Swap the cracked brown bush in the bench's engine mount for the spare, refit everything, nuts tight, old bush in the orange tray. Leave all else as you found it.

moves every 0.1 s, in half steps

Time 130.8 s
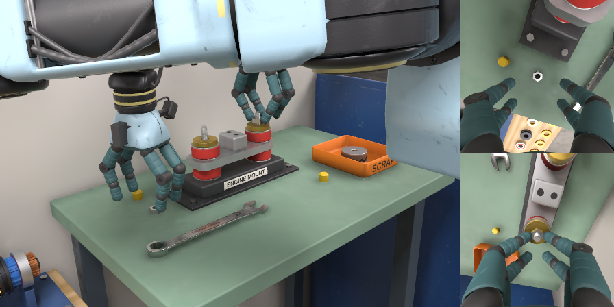C520 R513558461500600500419500558015t518485632i519516631m481515631r481485631e589494467 L465576416500600501587500450066t518542630i519459631m481459631r481541631e452509341

Rt500501499i500496500m500495500r500505500
R502500498500498502500t500500499i500501500m500495500r500505500
R502502498500502502500m500495500r500505500
R502500498500504500500i500501500m500495500r500505500
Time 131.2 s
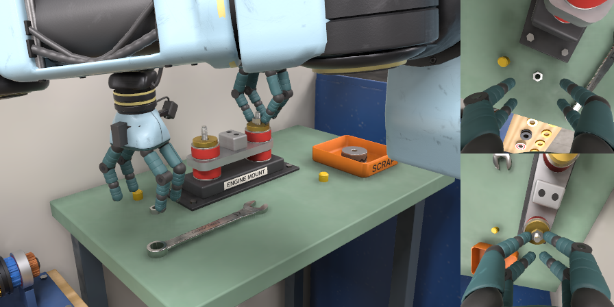C520 R513558461500600500418500557016t518485631i519517631m481510631r481490631e589494467 L465576417500600501587500450066t518542630i519459631m481459631r481541631e452509341

R502500500500504500500m500495500r500505500
R502500500502504500500m500495500r500505500
R502500500502504500500t500503499i500495499m500496498r500503498
R502500498500508500500t500506498i500491497m500493496r500507496
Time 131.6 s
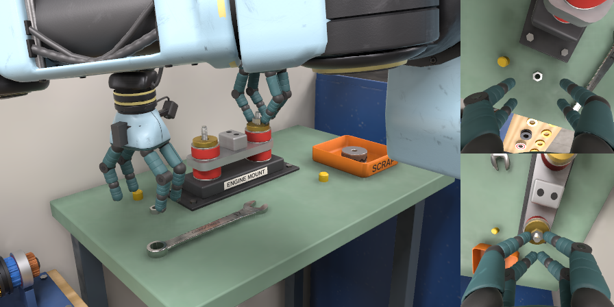C520 R513559461500600500419500559014t518485631i519516631m481507631r481493631e589494467 L465576416500600501587500450066t518542630i519459631m481459631r481541631e452509341

R505500495500524500500
R507500493500546500500t500506498
R510500488500580500500m500493497r500507497
R512500484500608500500
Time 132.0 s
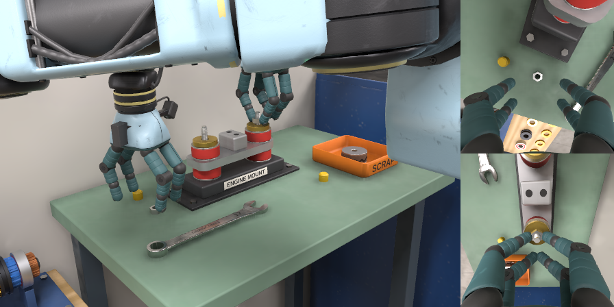C520 R514559460500600500444500583013t518486631i519515631m481506630r481494630e590494467 L465576416500600501587500450066t518542630i519459631m481459631r481541631e452509341

R509498480500626500500e504488499
R505498479500634500500e500488498
R501498478500634500500e495488497
R497500478500634500500e491490495
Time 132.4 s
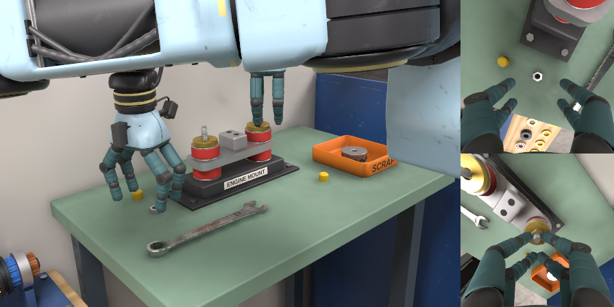C520 R515559456500600500523500597013t518486631i519515631m481506630r481494630e590492467 L465576416500600501587500450066t518542630i519459631m481459631r481541631e452509341

R493500479500634500500
R489500481500636500500
R486500486500636500500
R482498488500634500500
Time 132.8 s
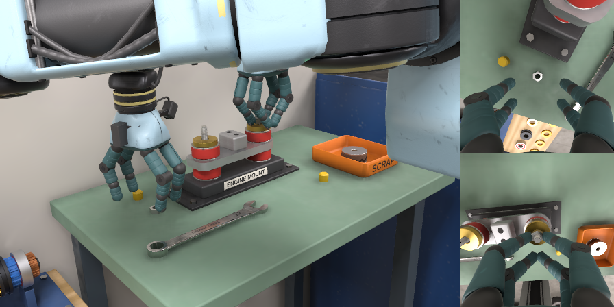C520 R512559453500600500588500548013t518486631i519515631m481506630r481494630e587490466 L465576416500600501587500450066t518542630i519459631m481459631r481541631e452509341

R481498495500634500500
R481500497500634500500e478490489
R482500503500634500500e480488489
R483498507502634500500
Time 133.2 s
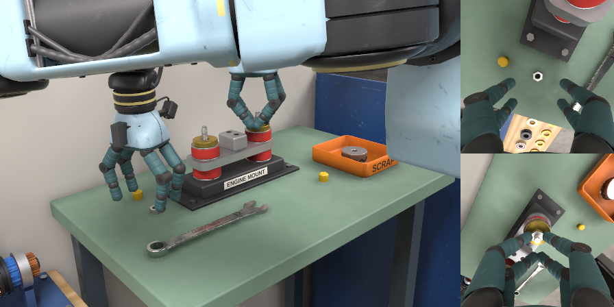C520 R509559453500600500594500467013t518486631i519515631m481506630r481494630e583489464 L464576416500600501587500450066t518542630i519459631m481459631r481541631e452509341

R483498511502636500500
R486500514500636500500
R490498518500634502500
R495498519500634502500
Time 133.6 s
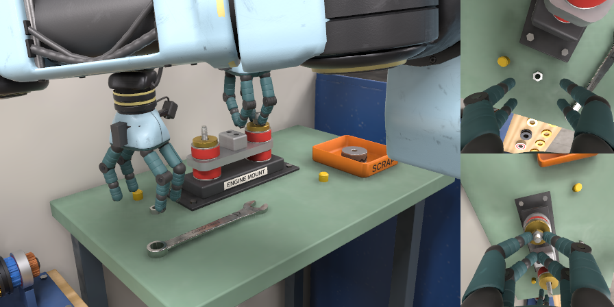C520 R506559456500600500538500407013t518486631i519515631m481506630r481494630e581488463 L464576416500600501587500450066t518542630i519459631m481459631r481541631e452509341

R499500520502634500500
R503500520500634500500e495488495
R507500519500634500500
R511498519500634500500
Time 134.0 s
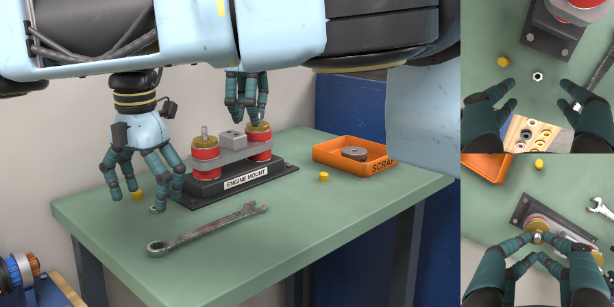C520 R506559459500600500456500410013t518486631i519515631m481506630r481494630e580485462 L465576416500600501587500450066t518542630i519459631m481459631r481541631e452509341

R516498516500634500500
R518498512500626500500
R513500506500588500500
R508500503500544500500
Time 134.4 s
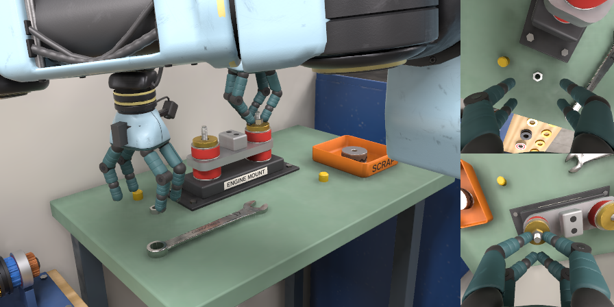C520 R508559462500600500409500458013t518486631i519515631m481506630r481494630e582483462 L465576416500600501587500450066t518542630i519459631m481459631r481541631e452509341

hold
hold
hold
R502496498t500504499i500494498m500495498r500505498
R500496498500490500500t500501499i500498499m500498499r500502499
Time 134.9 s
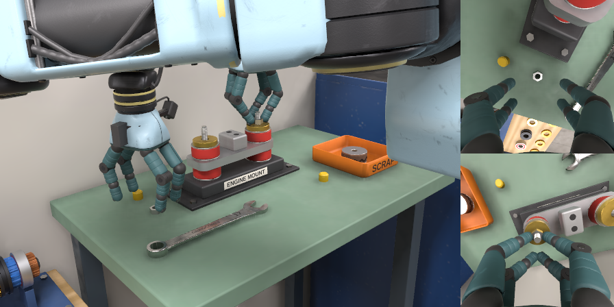C520 R508559462500600500408500460013t518486631i519515631m481506630r481494630e582483462 L465576416500600501587500450066t518542630i519459631m481459631r481541631e452509341

R495496495500452500500t500499500i500501500m500501500r500499500
R490496489500408502500t500497500i500503500m500503500r500497500
R488496484500380502500t500495500i500505500m500505500r500495500
R489498481502370500500t500494500i500506500m500510500r500489500
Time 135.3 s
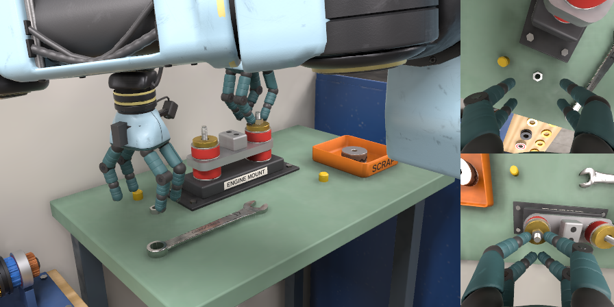C520 R507558460500600500436500423019t518483631i519518631m481509631r481491630e582485462 L465576416500600501587500450066t518542630i519459631m481459631r481541631e452509341

R493498479502368500500i500504500m500510500
R499500478500366500500t500500501i500499500e494508499
R503500479500366500500t500502500i500498500
R507500479500366500500
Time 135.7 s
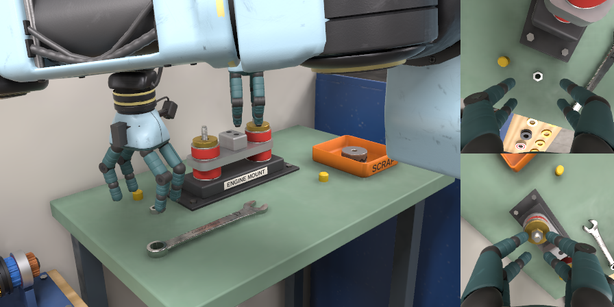C520 R506558457500600500513500401024t518480631i519520631m481518631r481482631e580486462 L464576416500600501587500450066t518542630i519459631m481459631r481541631e452509341

R511500480500368500500
R515500482500368500500r500499500
R518498485500368500500
R521498489500368500500
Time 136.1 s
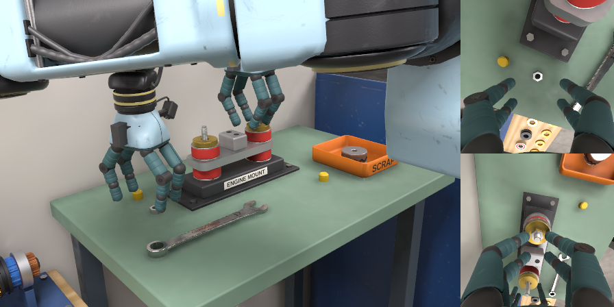C520 R508558453500600500582500443022t518481631i519519631m481519631r481481631e582488464 L464576416500600501587500450066t518542630i519459631m481459631r481541631e452509341

R523498493500366500500
R524500497500366500500
R525500502500366500500e520506509
R523498505500368500500e517504508
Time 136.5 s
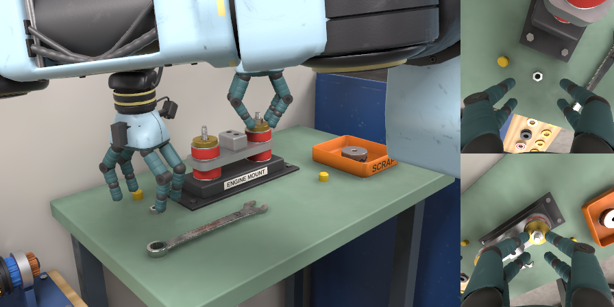C520 R511558453500600500597500523022t518481631i519519631m481519631r481481631e586490466 L465576416500600501587500450066t518542630i519459631m481459631r481541631e452509341

R520498509500368500500e517506508
R518498514500368500500e517510508
R514500516500366500500e513510506 L502498500
R511500519500366500500
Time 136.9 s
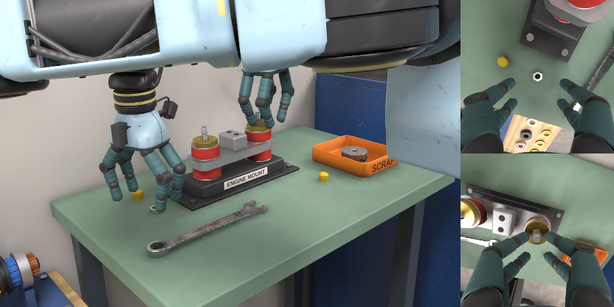C520 R514558455500600500549500587022t518481631i519519631m481519631r481481631e589491467 L465576416500600501587500450066t518542630i519459631m481459631r481541631e452509341

R507500519500368500500
R503500520500368500500
R499498518500366500500
R495498519500366500500
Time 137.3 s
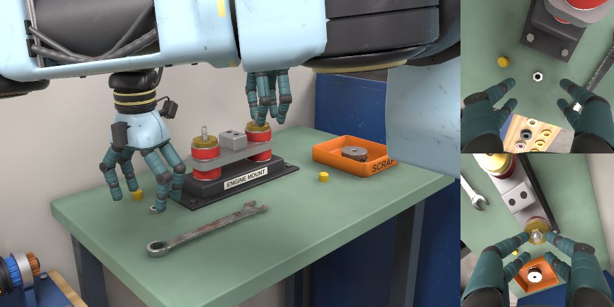C520 R515558459500600500468500595022t518481631i519519631m481519631r481481631e591493468 L465576417500600501587500450066t518542630i519459631m481459631r481541631e452509342

R488498516500366500500
R488500514502374500500e481504495
R491500507502414500500
R496498503500458500500
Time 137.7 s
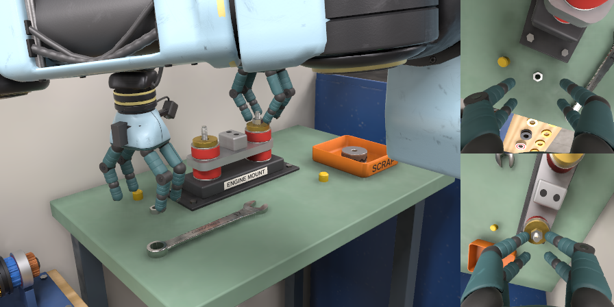C520 R512558462500600500412500548022t518481631i519519631m481519631r481481631e589494467 L465576417500600501587500450066t518542630i519459631m481459631r481541631e452509342

hold
hold
hold
R504500497500512502500t500504500i500496500m500496500r500504500
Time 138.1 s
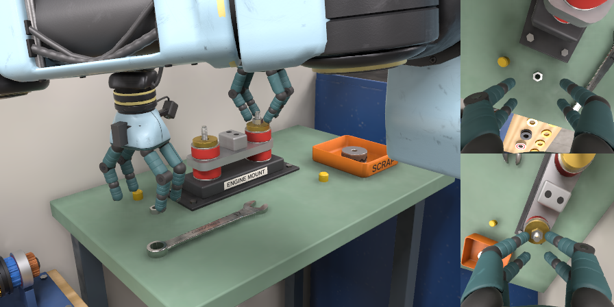C520 R512558462500600500410500543022t518481631i519519631m481519631r481481631e588494467 L465576417500600501587500450066t518542630i519459631m481459631r481541631e452509341

R505500495500522502500
R506500497500522500500t500504500i500496500
R506500497500514500500t500504500i500496500m500496500r500504500
Rt500499500i500496500m500496500r500504500
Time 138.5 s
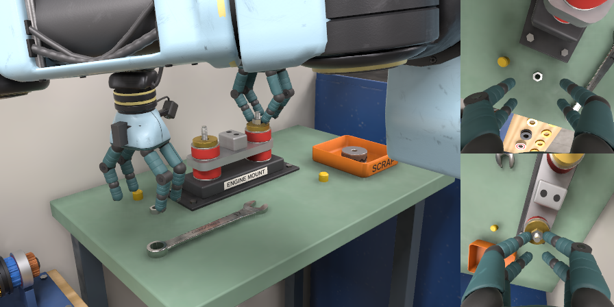C520 R513558461500600500415500553015t518485631i519516631m481515631r481485631e589494467 L465576417500600501587500450066t518542630i519459631m481459631r481541631e452509341

R502502498500504500500i500501500
R502502498500504500500m500496501r500504501
R504502497500504500500i500501500m500496501r500504501
R504500499502504500500m500496500r500504500
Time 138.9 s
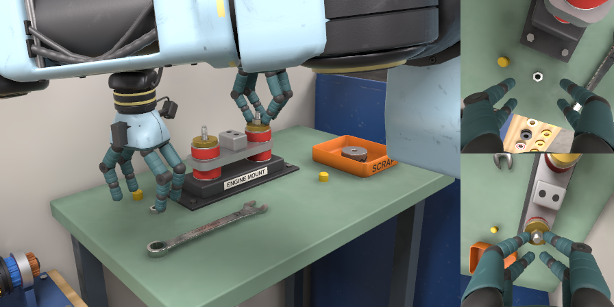C520 R513559461500600500417500555017t518483631i519516631m481511631r481489631e589494467 L465576417500600501587500450066t518542630i519459631m481459631r481541631e452509342

R504500499502508500500m500495500r500506500
R506500497500524500500t500501500i500498500m500498499r500502499
R507500495500546500500t500504499i500493498m500494497r500506497
R510500488500580500500t500506498i500491497m500492496r500508496
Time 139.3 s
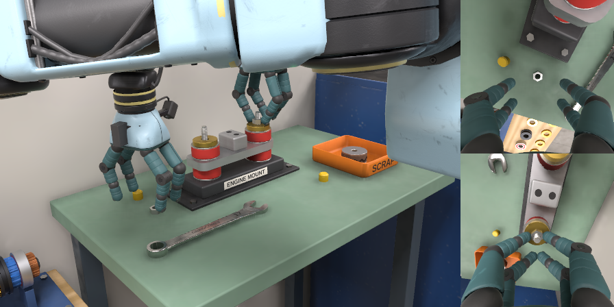C520 R513559461500600500422500563016t518484631i519516631m481508631r481493631e589494467 L465576416500600501587500450066t518542630i519459631m481459631r481541631e452509342

R512500484500610500500
R511500480500628500500
R509500478500634500500e498490498
R503500477500634500500e495488497
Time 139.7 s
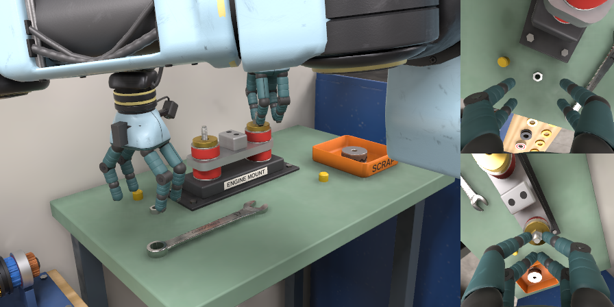C520 R515559458500600500489500599013t518485630i519514631m481506630r481494630e590493468 L465576417500600501587500450066t518542630i519459631m481459631r481541631e452509342

R499500476500636500500e491488495
R495500479500636500500e485494494
R489500481500636500500e483492492
R486500484500636500500e480492491
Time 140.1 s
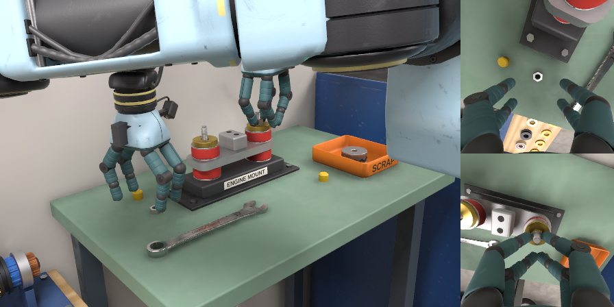C520 R514559454500600500567499574013t518485630i519514631m481506630r481494630e588491467 L465576417500600501587500450066t518542630i519459631m481459631r481541631e452509342

R484500486500636502500e478494491
R482500490500636502500e478496491
R479500497498636502500e476494489
R480500501498636500500
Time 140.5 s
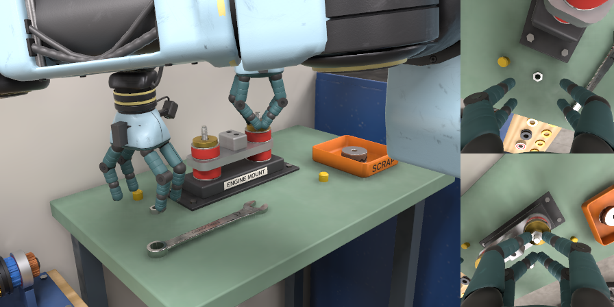C520 R510559453500600500600500499013t518485630i519514631m481506630r481494630e585489465 L465576417500600501587500450066t518542630i519459631m481459631r481541631e452509342

R480500505500636500500
R483500509500636500500
R486500512500636502500
R490500516500636502500
